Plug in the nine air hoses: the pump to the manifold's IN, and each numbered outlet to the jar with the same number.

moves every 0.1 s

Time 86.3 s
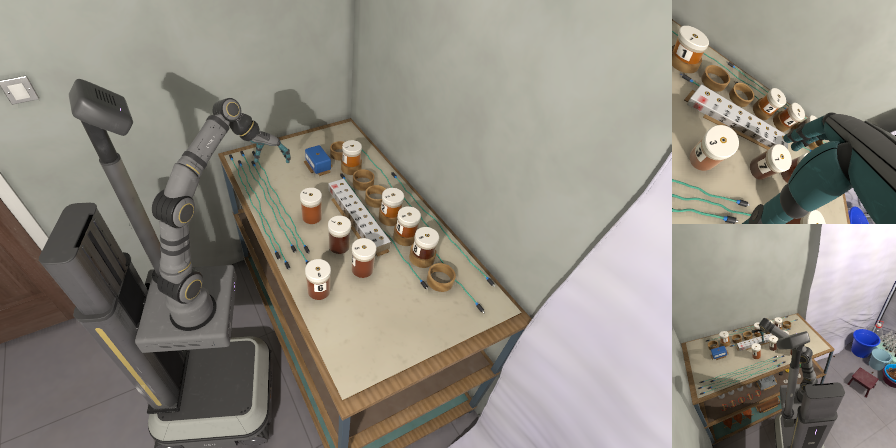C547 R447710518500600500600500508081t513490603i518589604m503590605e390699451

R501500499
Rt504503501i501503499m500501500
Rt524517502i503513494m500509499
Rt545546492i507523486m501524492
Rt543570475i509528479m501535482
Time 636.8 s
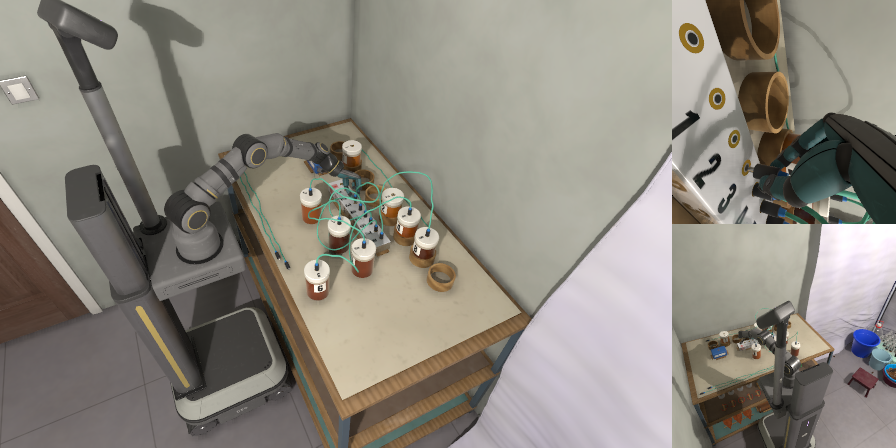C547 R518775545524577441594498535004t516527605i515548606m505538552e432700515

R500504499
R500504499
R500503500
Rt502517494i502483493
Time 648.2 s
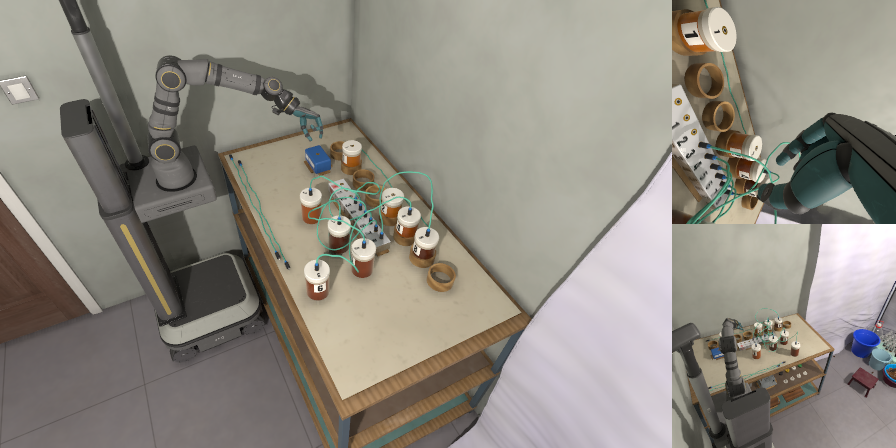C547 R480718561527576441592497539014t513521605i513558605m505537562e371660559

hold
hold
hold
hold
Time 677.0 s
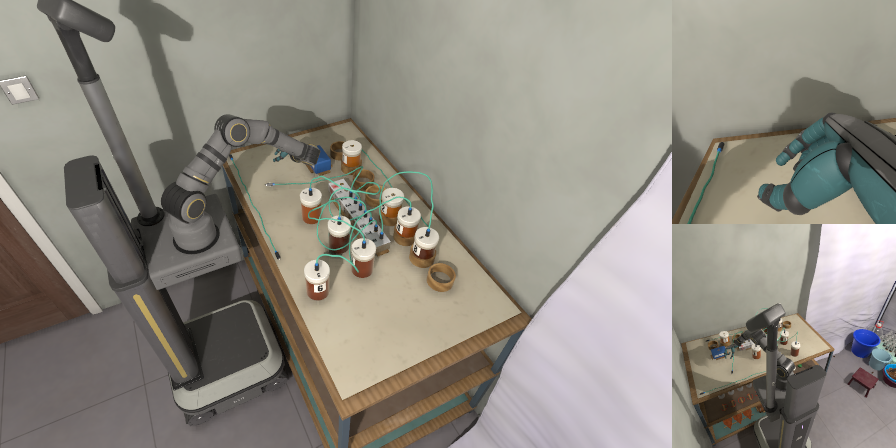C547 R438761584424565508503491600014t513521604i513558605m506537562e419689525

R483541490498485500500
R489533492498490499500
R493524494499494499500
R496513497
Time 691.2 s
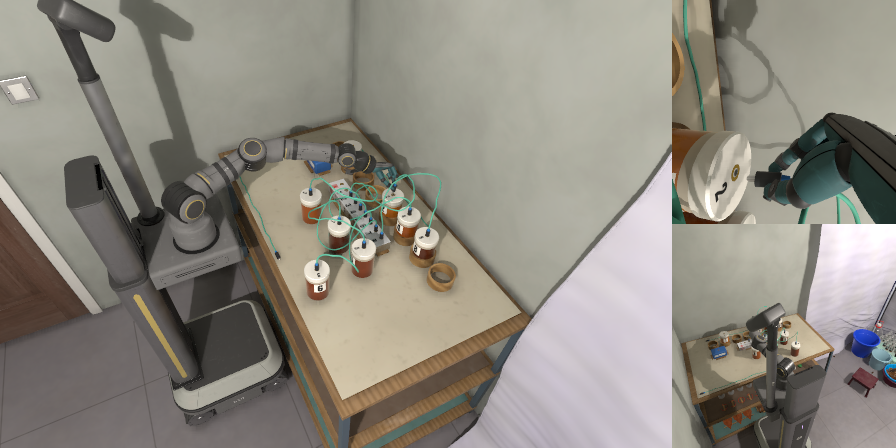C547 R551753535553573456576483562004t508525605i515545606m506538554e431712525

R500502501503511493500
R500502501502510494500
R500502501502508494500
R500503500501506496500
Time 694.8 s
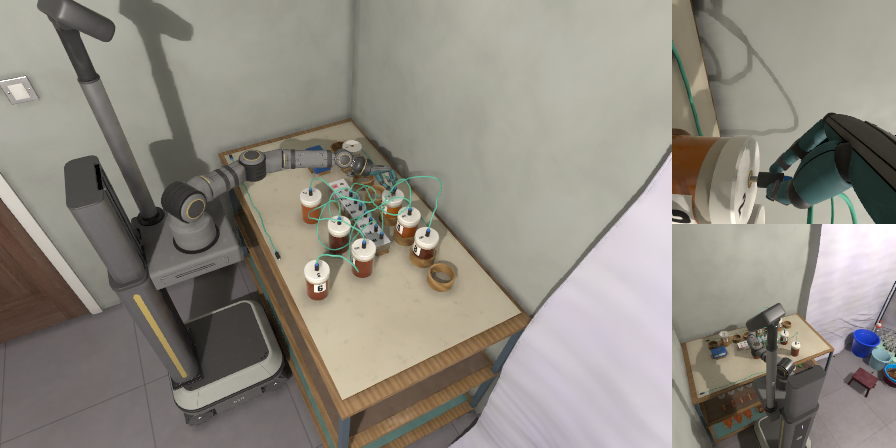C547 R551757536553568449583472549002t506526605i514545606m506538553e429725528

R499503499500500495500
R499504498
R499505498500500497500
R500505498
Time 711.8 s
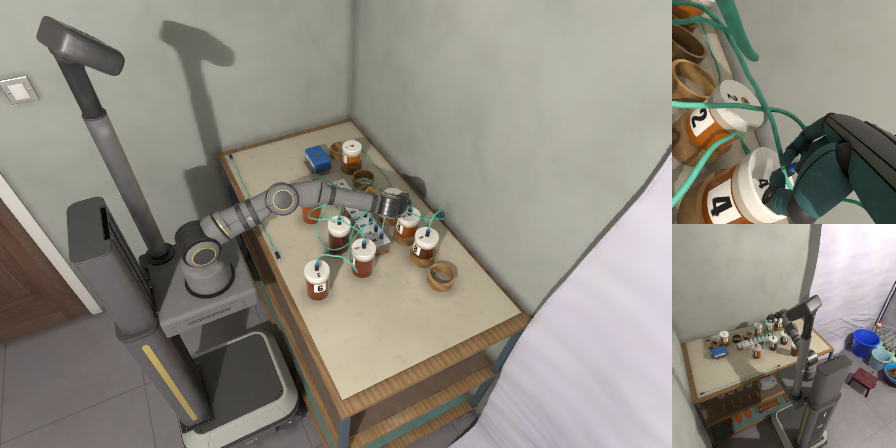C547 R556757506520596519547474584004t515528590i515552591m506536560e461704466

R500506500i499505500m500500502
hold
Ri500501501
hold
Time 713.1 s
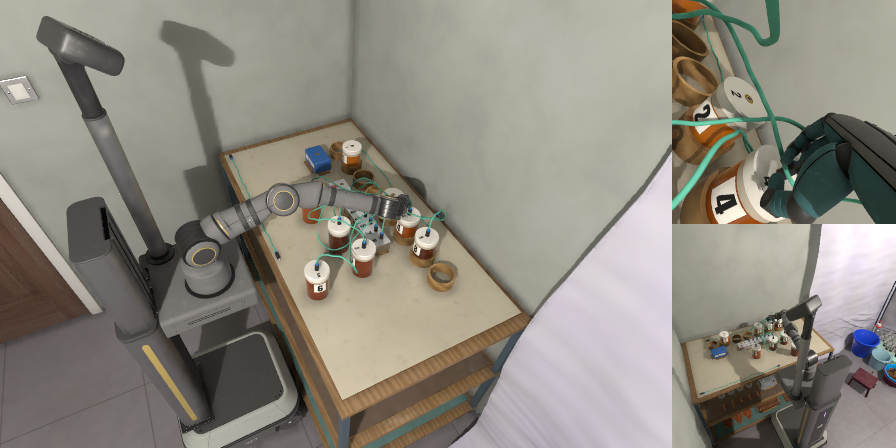C547 R556759506520596519547474584006t515526591i515553592m506536562e461705466

R501495500510499495500
R501494500515499493500t500499500
R500495500517498492500i500501500
R500496500518498492500
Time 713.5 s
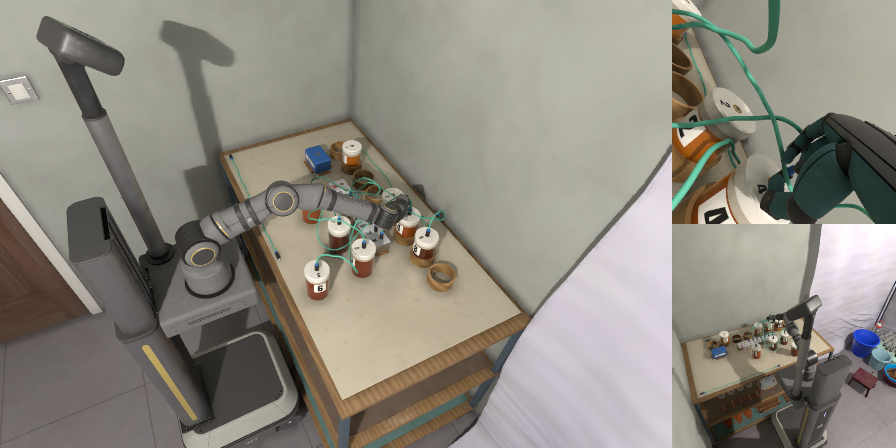C547 R556757507527590535543456579007t514525591i515553591m506536562e461702464

R500497501518497491500
R500498500518497491500
R500500500518497492500
R500499500515498493500
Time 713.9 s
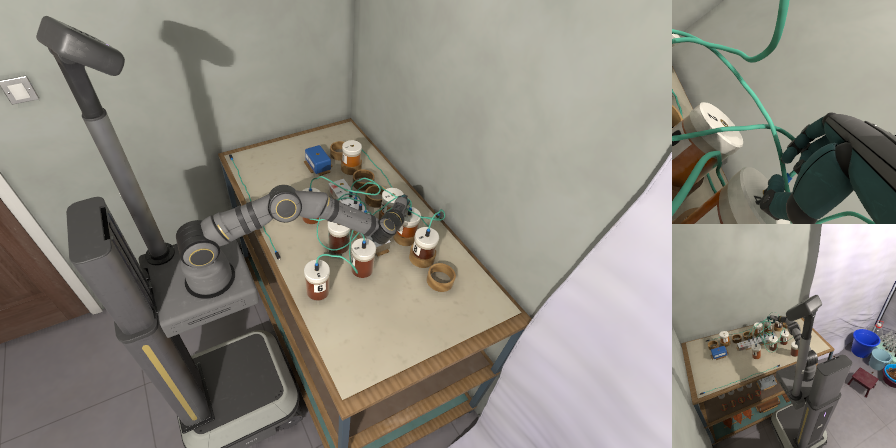C547 R557756508534577554535436569008t514525591i515554591m506536562e463704460

R500499500512498495500
R500499500507499497500
hold
hold
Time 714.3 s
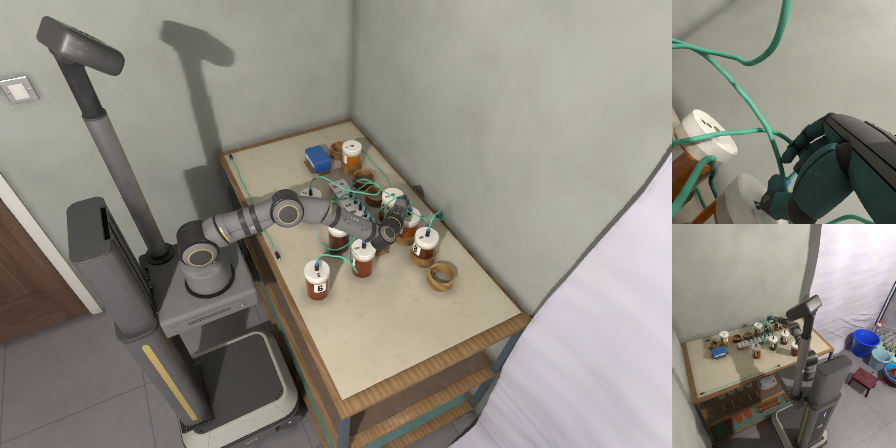C547 R557756508536571560532430564008t514525591i515554591m506536562e464706458

hold
R500498498499500501500
R499496497497500502500
R497492495494501503500
R496490494491501505500
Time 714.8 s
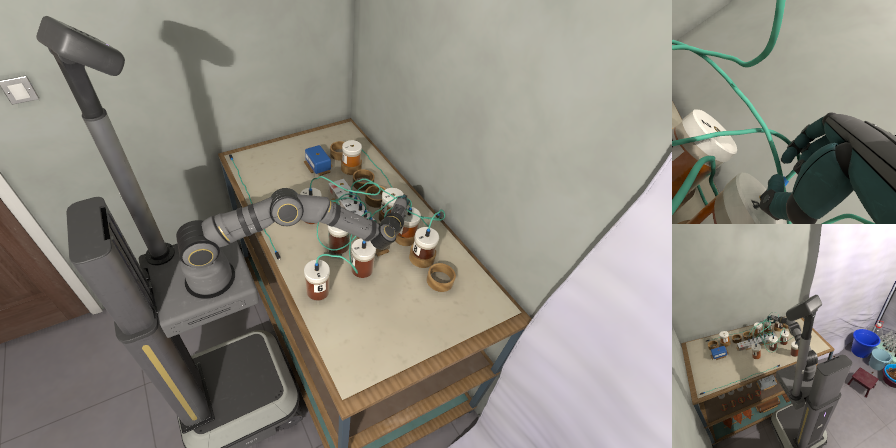C547 R556755507535573558533432566008t514525591i515554591m506536562e464705459

R496487496488502507500
R497487498486503509500
R498487500485505510500
R499486500485506510500
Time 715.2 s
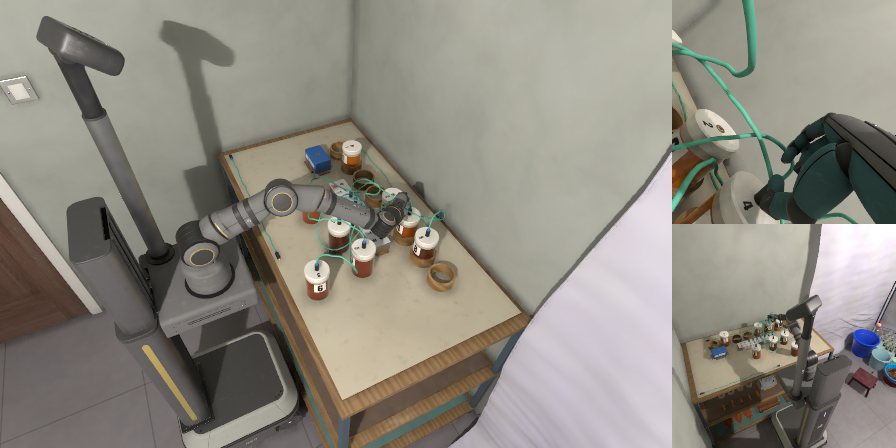C547 R555751506529584545541446574008t514525591i515554591m506536562e460698462

R500486501485506511500
R500486501485506511500
R500487502486506512500
R499488505487506511500
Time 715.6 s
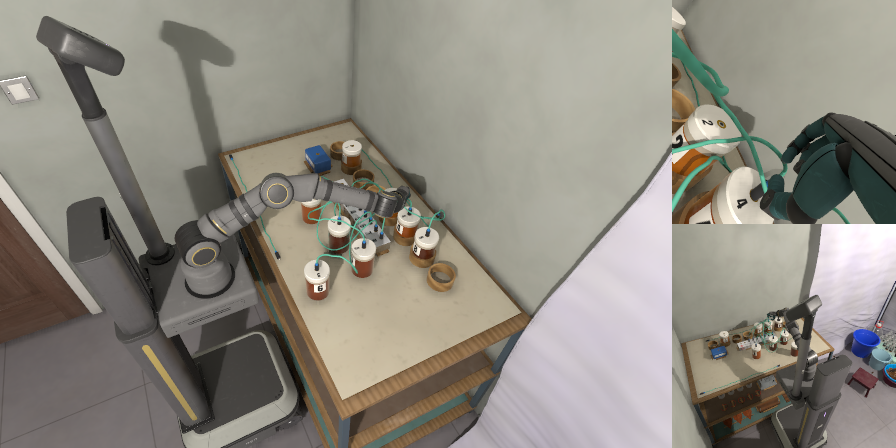C547 R555747506520594527552466578008t514525591i515554591m506536562e458696465

R496490513488507511500
R493492522489509509500
R490495531491510508500
R489498534493510506500
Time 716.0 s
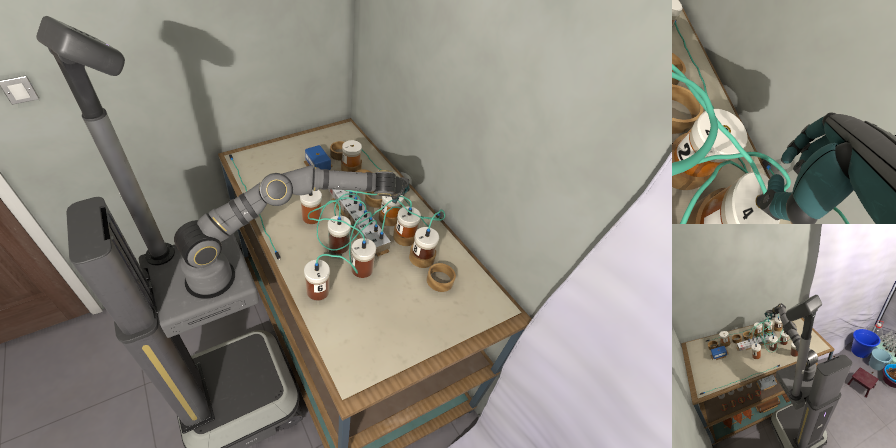C547 R552744512510599513563483576008t514525591i515554591m506536562e456699470

R490507532495508505500
R491514527496506503500
R493521518
R494522510499502501500
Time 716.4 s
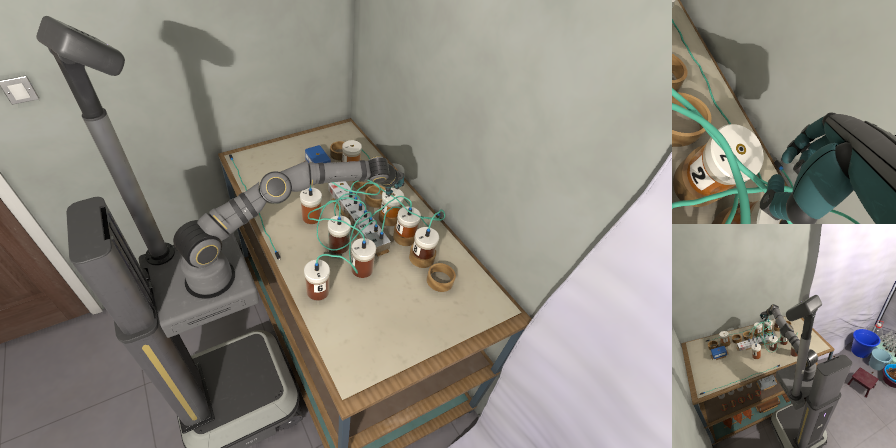C547 R549748522507600506569491571008t514525591i515554591m506536562e455703475

R496519503
R497514499
R498508498
R499503499
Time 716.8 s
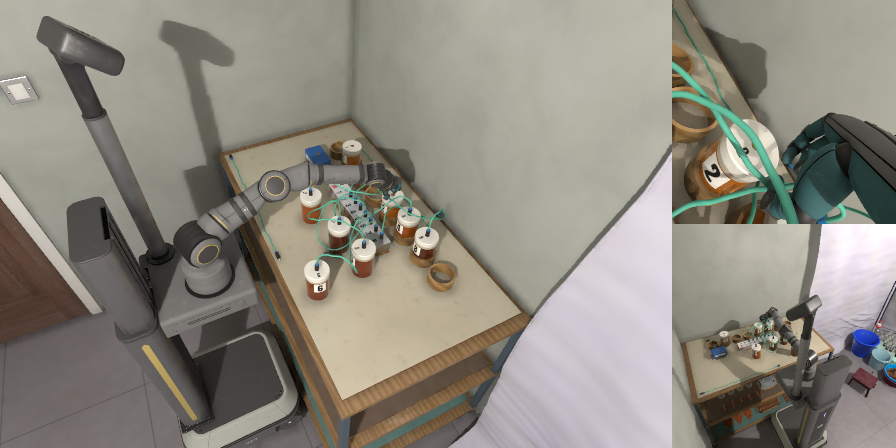C547 R548754522506600506570491571008t514525591i515554591m506536562e454703477

hold
hold
hold
R500494499t500497500i500503500
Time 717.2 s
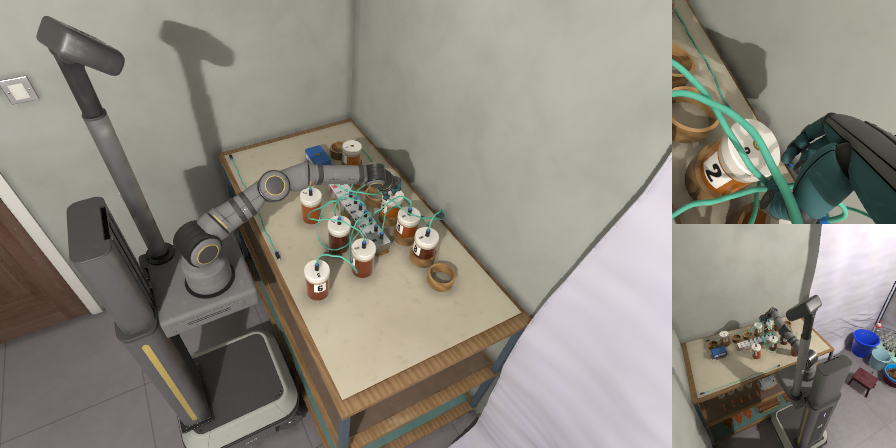C547 R548754522506600506570491571008t514525591i515554591m506536562e454703477

R500489499t499494501i499506500
R499485498500499500500t499494500
R498486497
R495490494
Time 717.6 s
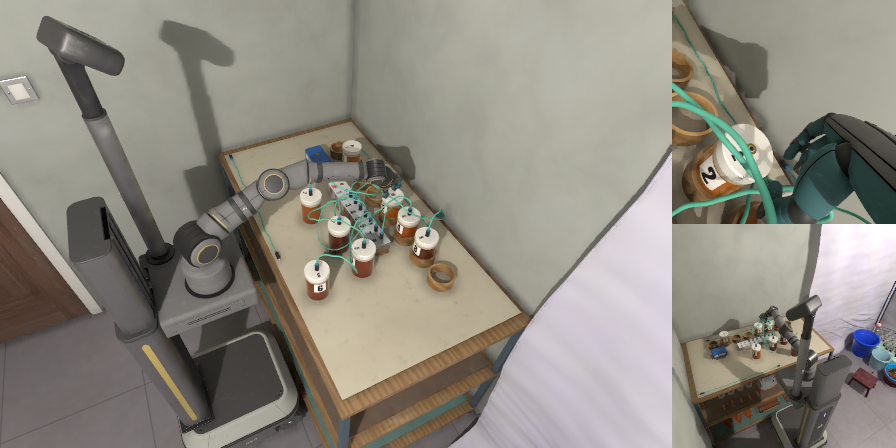C547 R547750522506600506569491571016t514519591i514560591m506536562e453702477

R493495492500500500500
R491497491
R492499492
R495500494
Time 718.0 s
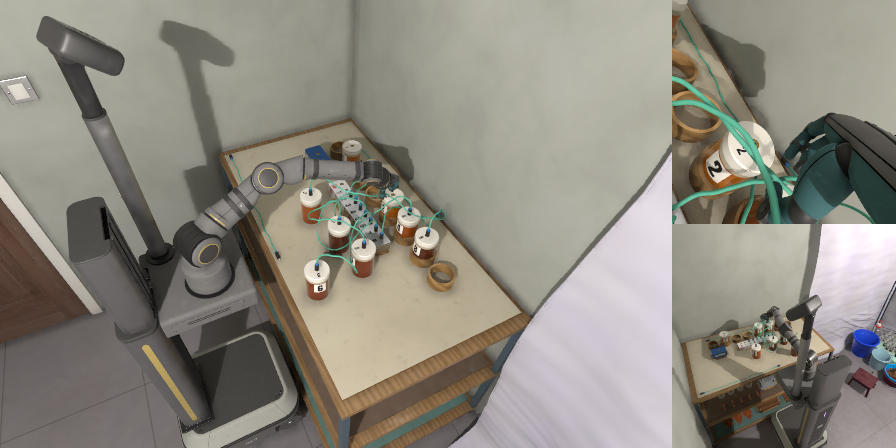C547 R544749519506600507569491571017t513519591i514560591m506536562e450697478

hold
hold
hold
R498501504
R496503509
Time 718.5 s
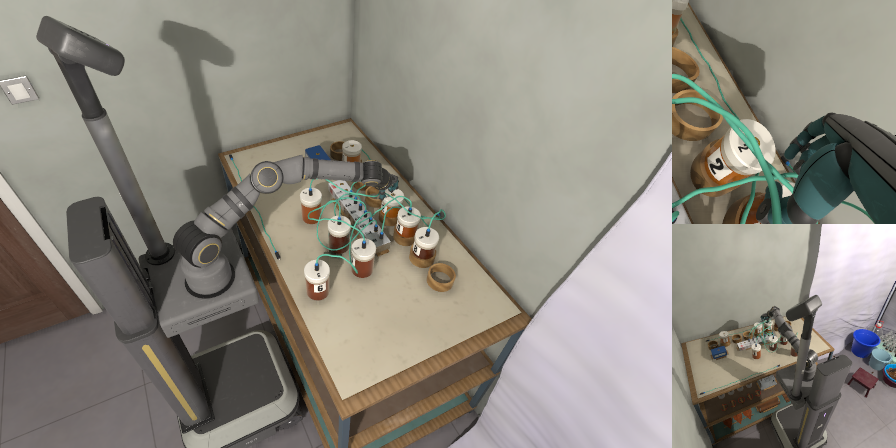C547 R544749519506600506570491571017t513519591i514560591m506536562e449696478

R495508513
R496512512
R498514508500501500500
R500513505
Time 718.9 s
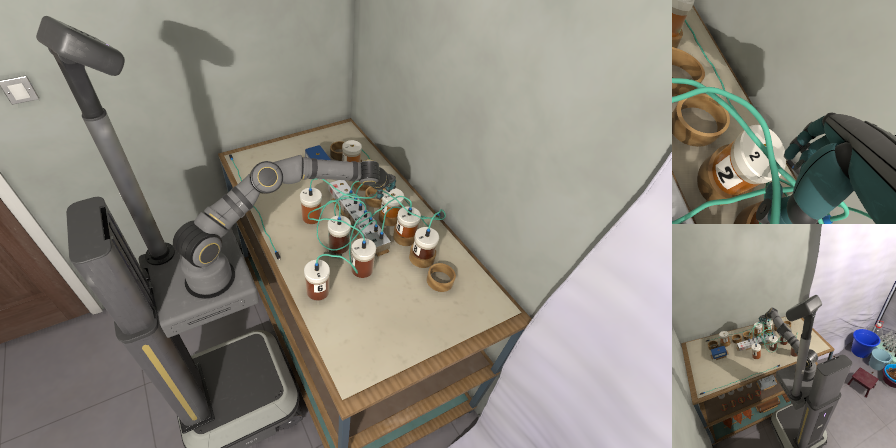C547 R543753523506600506570491571017t513519591i514560591m506536562e449698480

R500510502
hold
R500502499
hold
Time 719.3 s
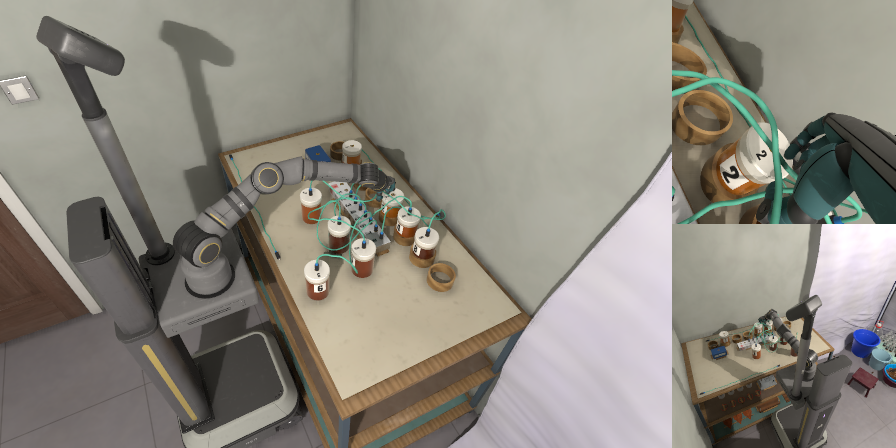C547 R543756524506600506570491571017t513519591i514560591m506536562e449699481

hold
Rt501503500i500497500
Rt501505500i501495500
hold
Ri501495500
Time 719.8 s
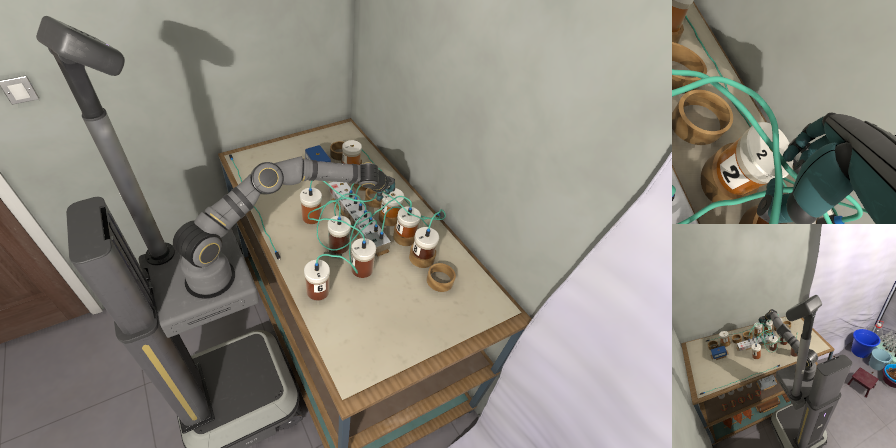C547 R543756524506600506570491571011t514522591i515556591m506536562e449699480

Rt500502500i500495500
Ri500495500
Rt500502500i500495500
Rt500503500i500495500
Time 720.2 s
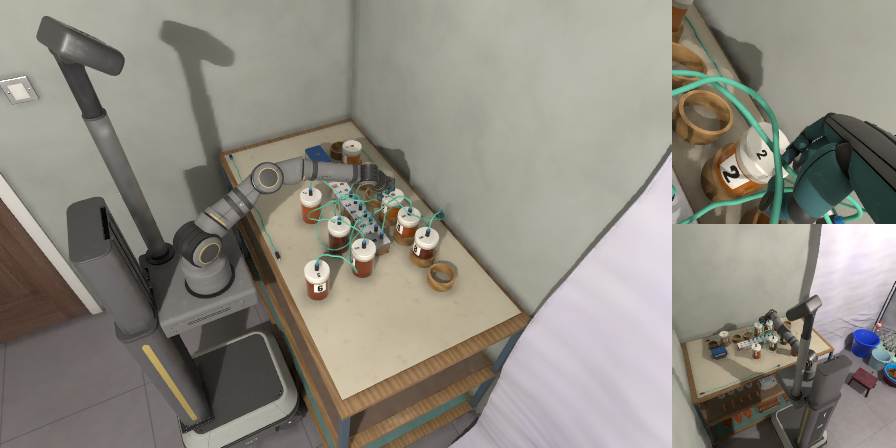C547 R543756524506600506570491571006t514525591i515550592m506536562e449699480

Rt501503500i501495500
Rt500503500i500495500
Rt500503500i500495500
Rt500504500i501495500
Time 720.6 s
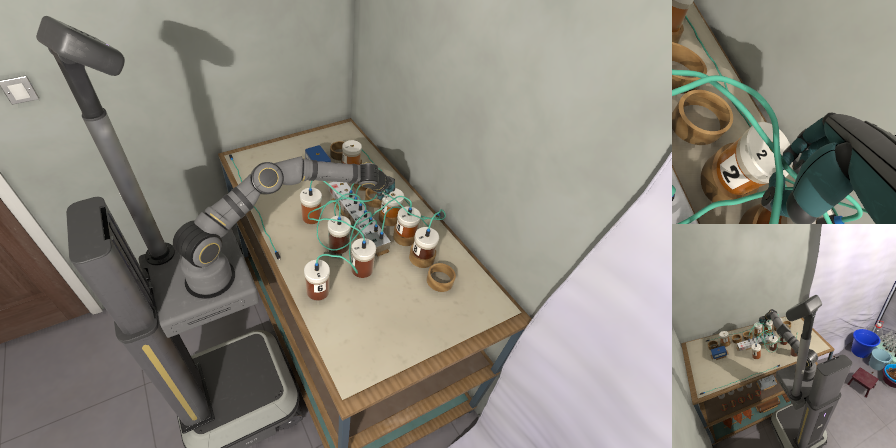C547 R543756524506600506570491571000t514528591i516545592m506536562e449699480

Rt500504500i501495499
Rt500505499i501495498
Rt500505500
hold
Rt500505499i500498499
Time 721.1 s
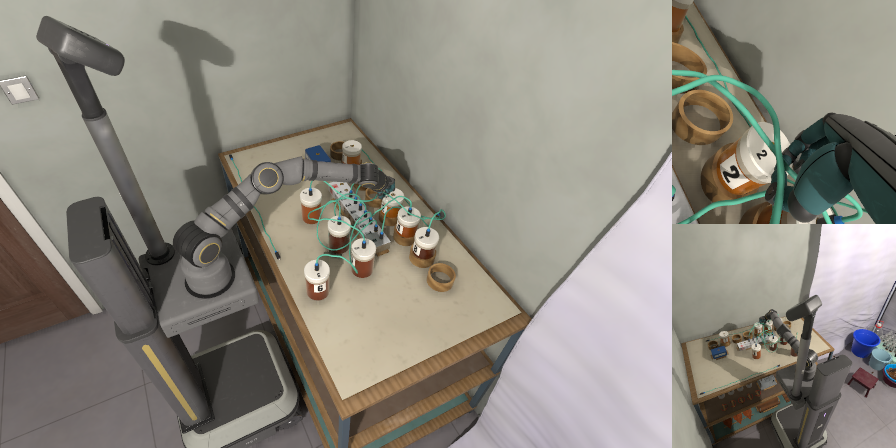C547 R543756524506600506570491571000t514532592i516541592m506536562e449699480

Rt500506499
Rt501506499
Rt501506499
Rt501507498
Rt501504498i501497498
Rt501506496i501494496m500500499
Rt502508494i502492494m500500497
hold
Rt502508495m500500497
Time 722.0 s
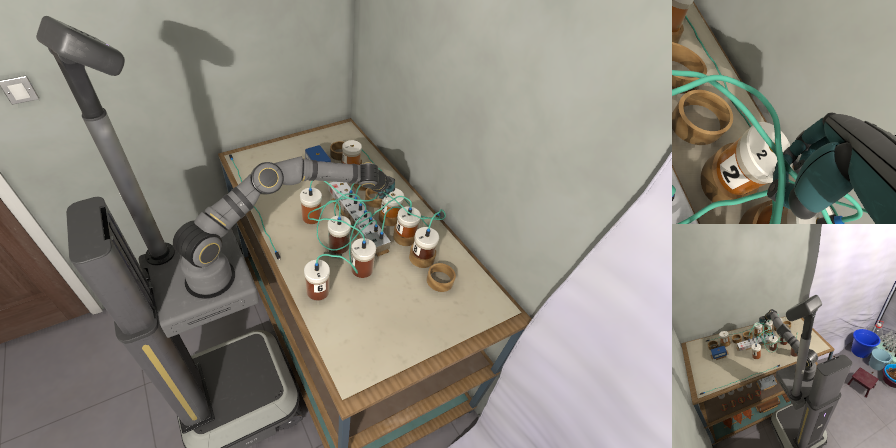C547 R543756524506600506570491571000t514535591i516542592m506537560e449699480

Rm500500497
hold
Rm500500497
hold
Rm500500497
hold
Rm500500498
Rm500501498
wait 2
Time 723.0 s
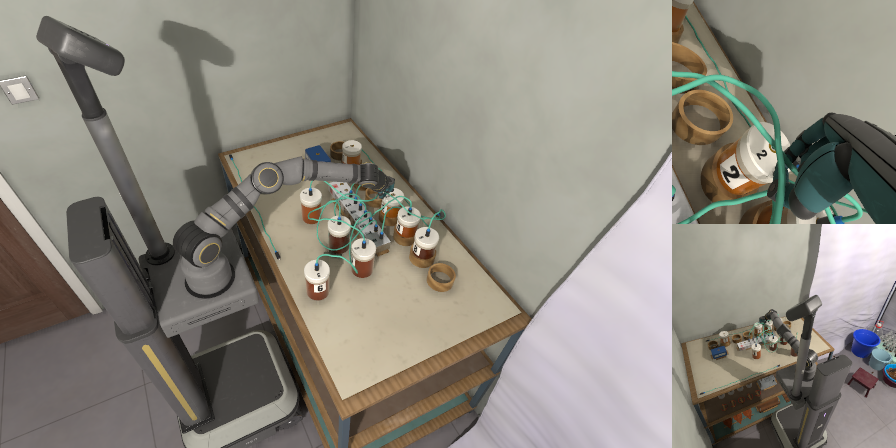C547 R543756524506600506570491571000t514535591i516542592m506538553e449699480

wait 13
R501497499
R501493499
R502487498501499500500
R502481498501499499500
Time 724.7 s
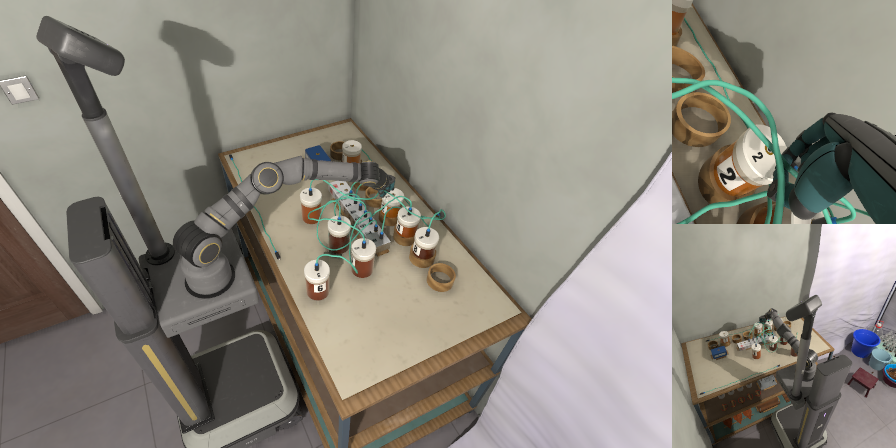C547 R543753524506600507570491571000t514535591i516542592m506538553e449698480

R502475497501498499500
R502471497501498499500
R503468496502498499500
R503468496502499499500
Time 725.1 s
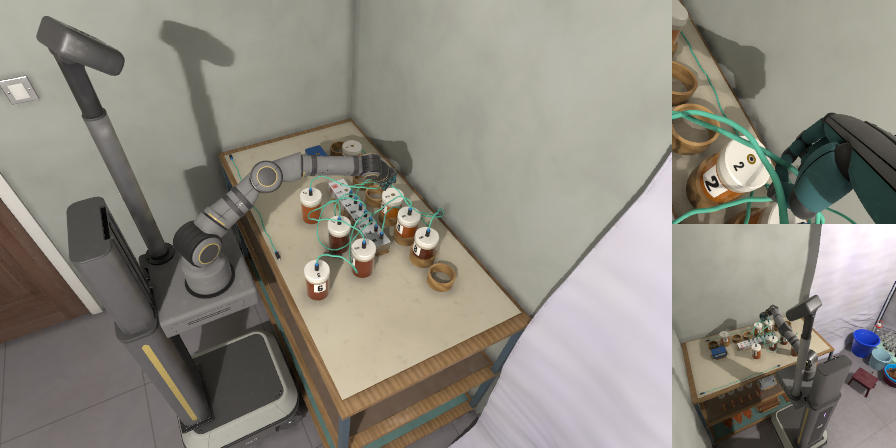C547 R544743523507599508568489572000t514535591i516542592m506538553e449696478

R503467496502499498500
R503467496503499497500
R503466495504498496500
R503467493506497495500
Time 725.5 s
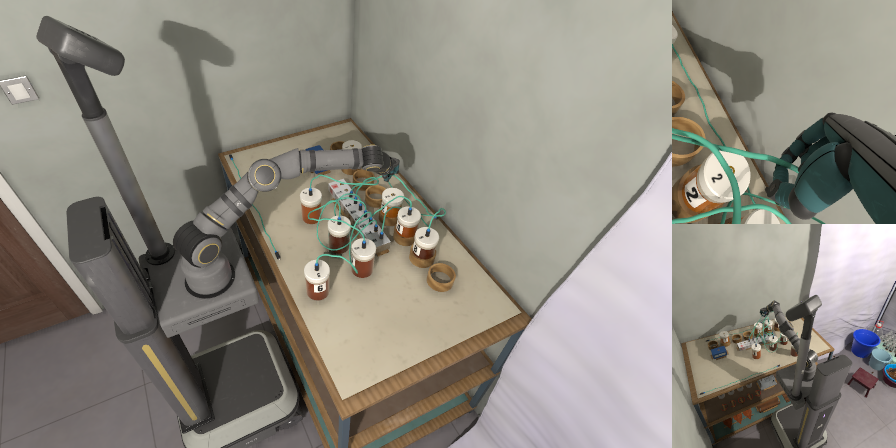C547 R545732522511599512566484573000t514535591i516542592m506538553e449692476

R503468492508497493500
R503468491509497492500
R503468491510497492500
R503468491510497492500
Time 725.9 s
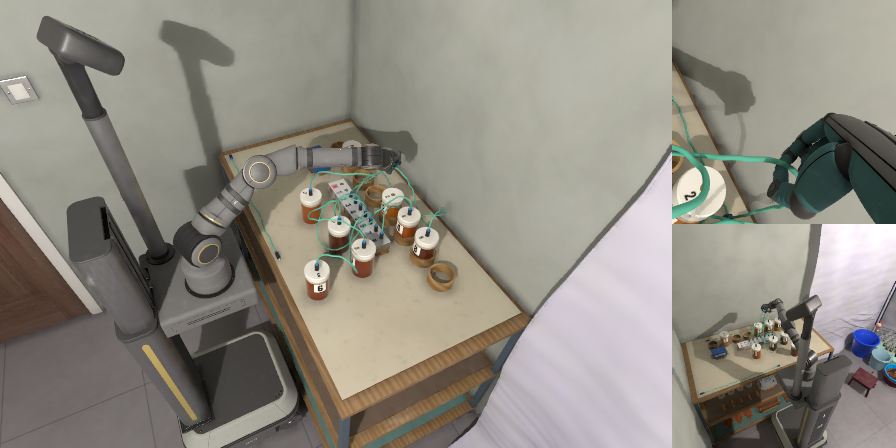C547 R546722520519595523561470573000t514535591i516542592m506538553e447686473

R503471491509498493500
R502474492508498494500
R502480493506498495500
R501485495504499497500
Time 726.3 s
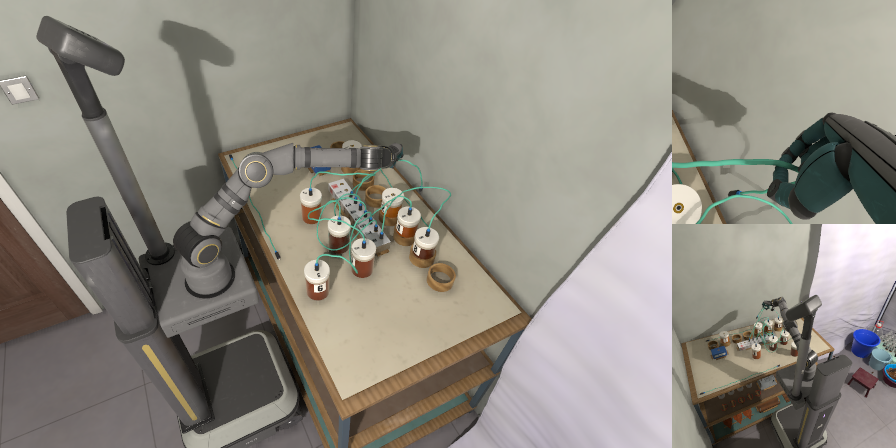C547 R547714518525591532557459572000t514535591i516542592m506538553e445682470

R501491497
R500495498501500500500
hold
hold
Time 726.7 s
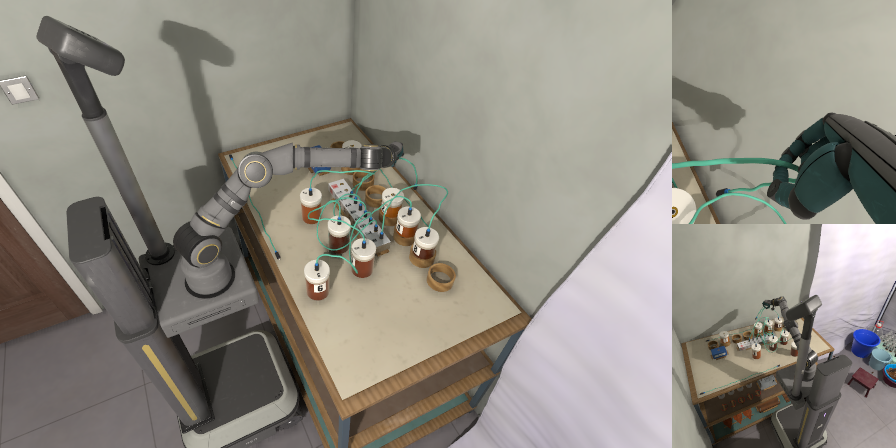C547 R547712518526591533557458571000t514535591i516542592m506538553e445681469

hold
hold
hold
hold
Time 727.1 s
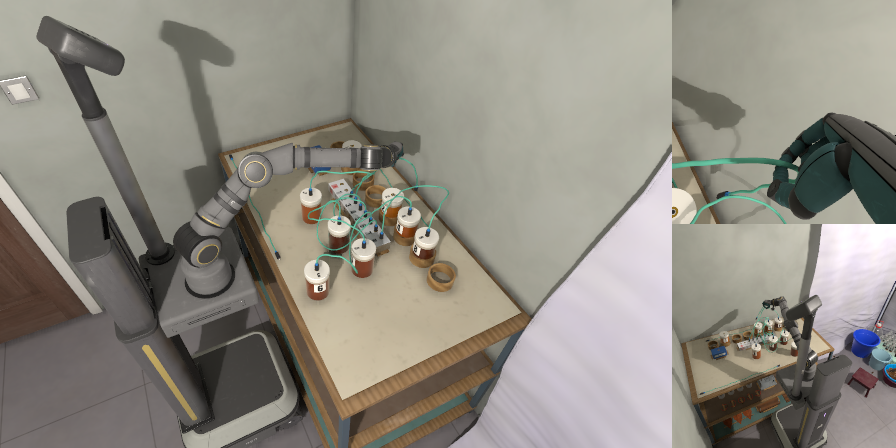C547 R547712518526591533557458571000t514535591i516542592m506538553e445681469

hold
hold
hold
hold
R500499500
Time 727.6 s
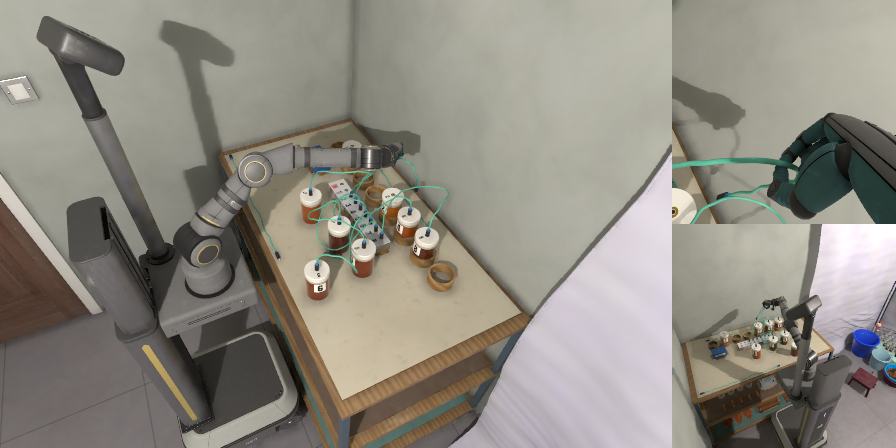C547 R547712518526591533557458571000t514535591i516542592m506538553e445681469

R499496503501499499500
R497492507501498498500
R493485514503495496500
R490479521504493494500
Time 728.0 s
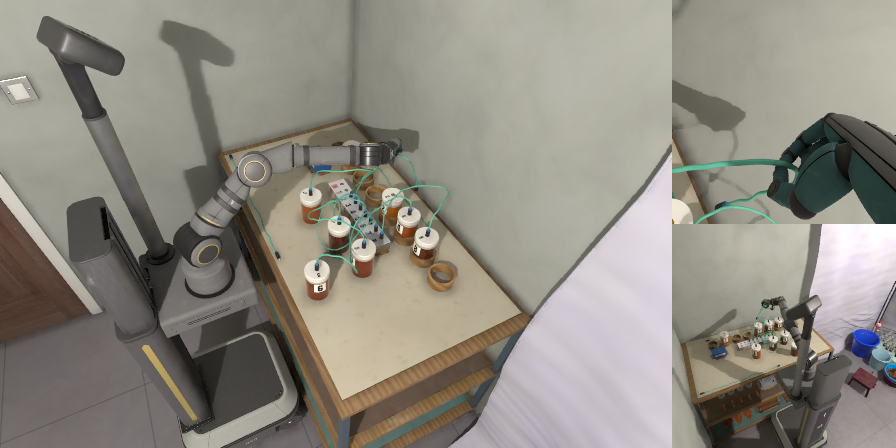C547 R545709521527589535553455572000t514535591i516542592m506538553e445681470

R486472528505491492500
R484467533506491490500
R483464536507490490500
R482463537508489490500
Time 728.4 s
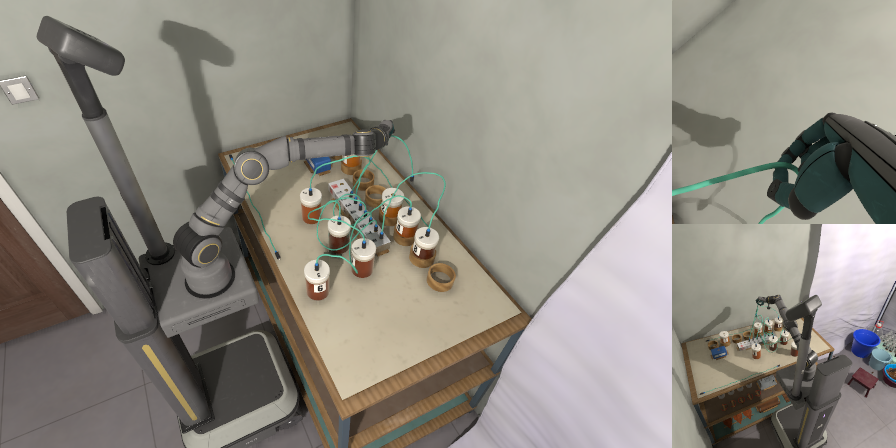C547 R540699534533583545539445574000t514535591i516542592m506538553e442679470

R481464538508489491500
R478465537508489492500
R473473538506489494500
R468482539503489496500
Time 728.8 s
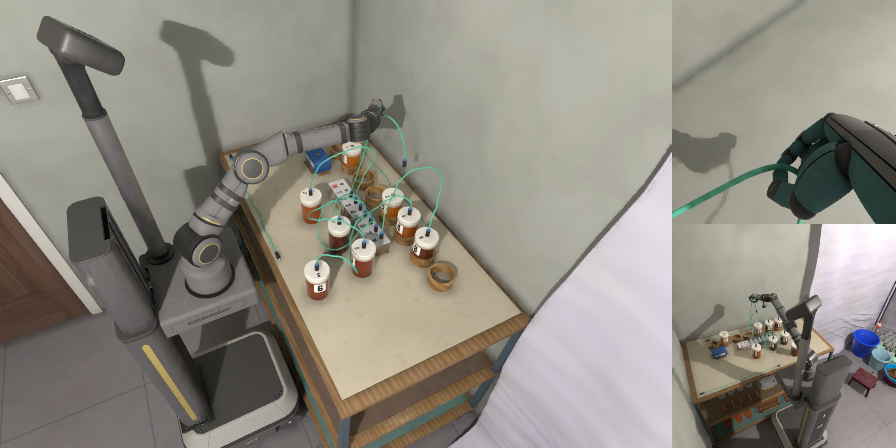C547 R532688547533576555524436573000t514535591i516542592m506538553e442679472

R465494541500489497500
R464499542499489497500
R462501541499489497500
R462500540499489497500
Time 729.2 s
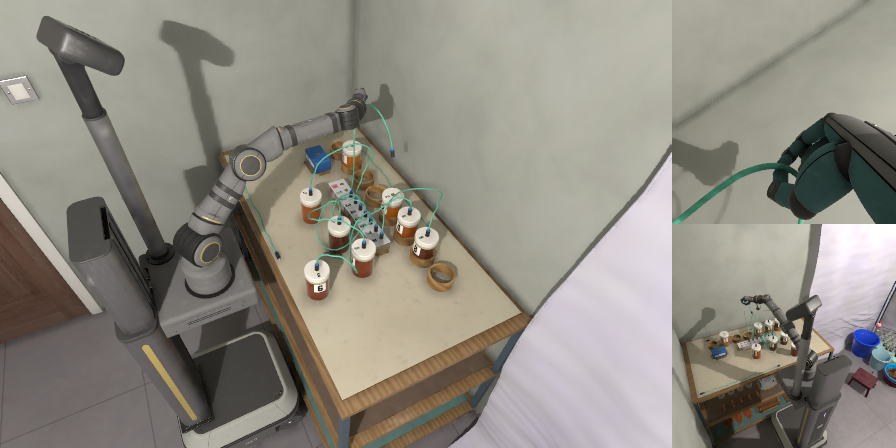C547 R519688562529576559512436576000t514535591i516542592m506538553e439680475

R462500540498489498500
R463500540498489498500
R462501540498489498500
R461502538498489497500
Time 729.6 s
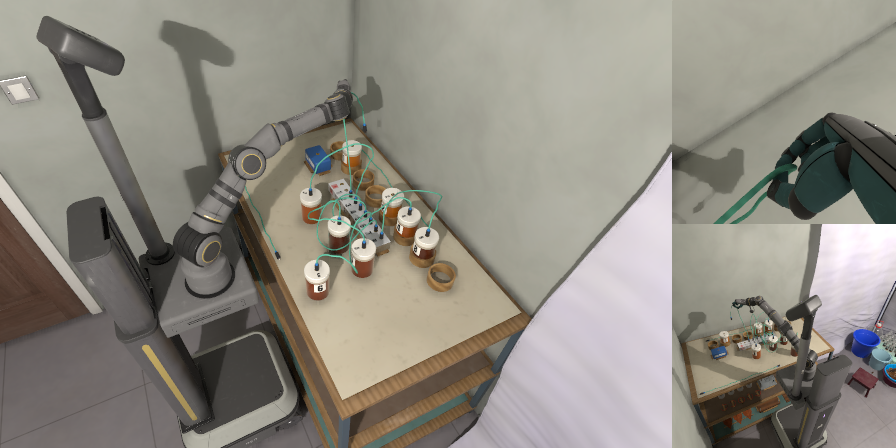C547 R506688576523577560500438579000t514535591i516542592m506538553e437683480

R458507533497487497500
R457512527495486498500
R455518521492484498500
R455522518490484498500
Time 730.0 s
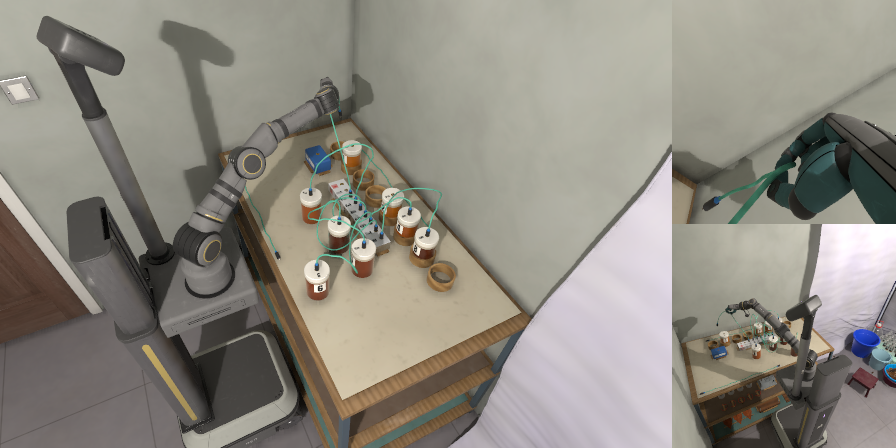C547 R491694586516580558484444581000t514535591i516542592m506538553e436687484

R454525516489484498500
R454526515489484497500
R453526514489483497500
R453527512489483496500
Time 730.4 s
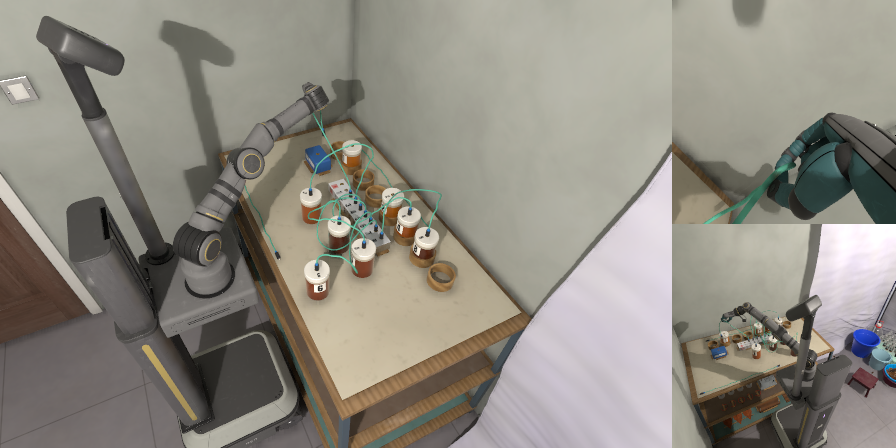C547 R474703592508587549466456583000t514535591i516542592m506538553e434691488

R453529510490484496500
R455532509490485496500
R459536508491487497500
R466538507491489498500
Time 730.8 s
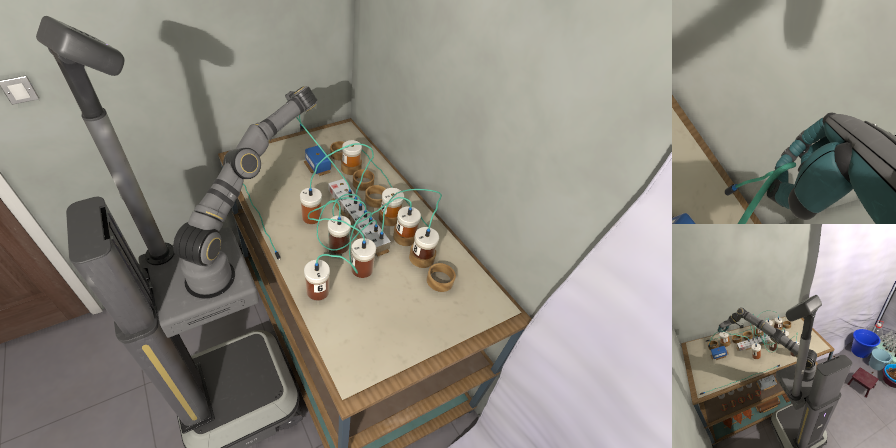C547 R459715595505591540450468580000t514535591i516542592m506538553e430695492

R473533506491491498500
R480527503491492498500
R488517500
hold
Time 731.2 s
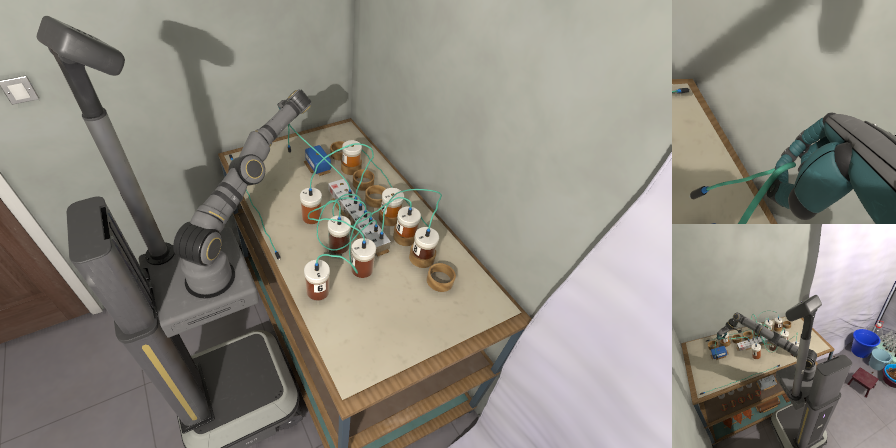C547 R452724596504595532443476578000t514535591i516542592m506538553e432703495

hold
hold
hold
hold
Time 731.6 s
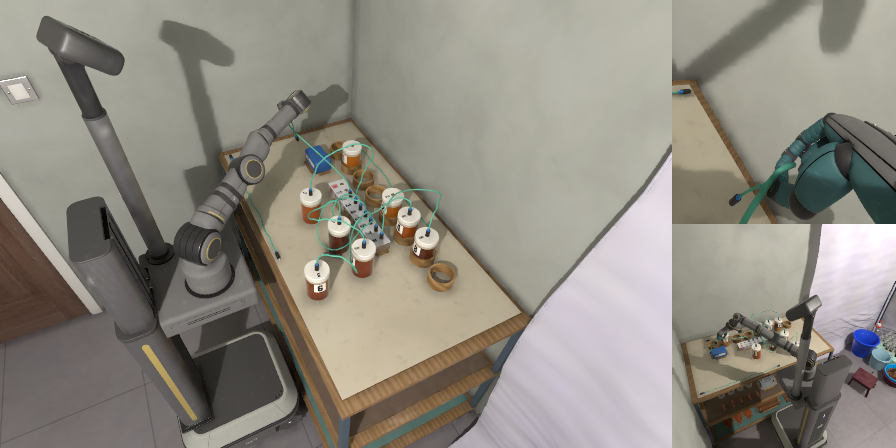C547 R452725596504595532442476578000t514535591i516542592m506538553e432703495

hold
hold
hold
hold
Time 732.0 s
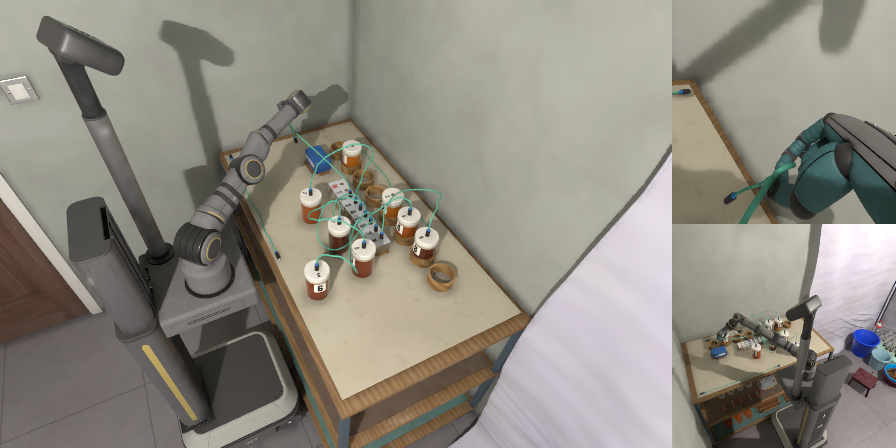C547 R452725596504595532442476578000t514535591i516542592m506538553e432703495

hold
hold
hold
hold
